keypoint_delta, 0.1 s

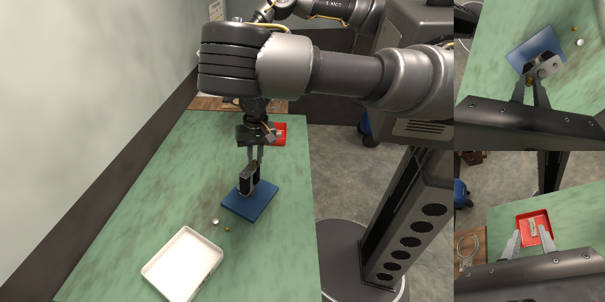R 116 458 908, 63 77 -13, -21 0 -98, 36. L 55 485 567, -1 100 0, -99 -1 -12, 17. Camera 640, -4 62 79, 100 7 0

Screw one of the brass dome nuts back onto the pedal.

R500500500500500500500500500 L500502500501500492498500508
